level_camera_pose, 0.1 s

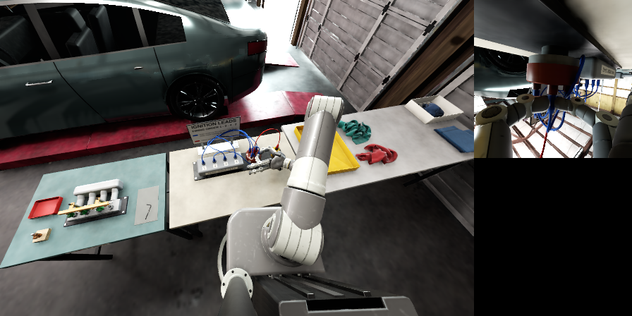R 131 821 551, -82 26 52, -53 2 -85, 5, tips 0 -17 156, 30 126 155, 0 11 160, -30 126 156. Base. Camera 1652, 0 84 54, 100 0 0
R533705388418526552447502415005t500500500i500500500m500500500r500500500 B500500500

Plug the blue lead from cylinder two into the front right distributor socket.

R533705388418525552447502415000t500503499m500494497r500501499
